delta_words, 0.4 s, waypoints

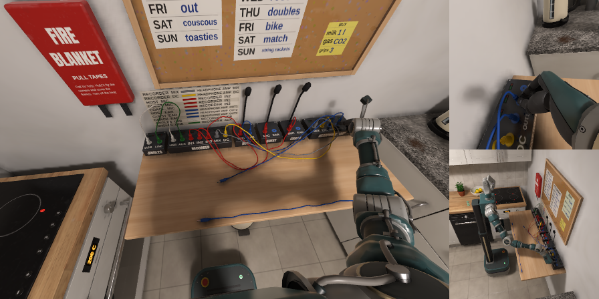R 560 542 588, -20 65 74, 98 16 12, 0, tips 17 42 124, 17 51 125, 6 45 63, -10 43 56, -22 42 51. Base. Head -7 52. Camera 1527, 0 78 62, 100 0 0

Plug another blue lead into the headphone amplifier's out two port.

R left 1 up 1 away 3 tipaway 0t500519492i504482491m500500503r500499503l500499501 B500500500
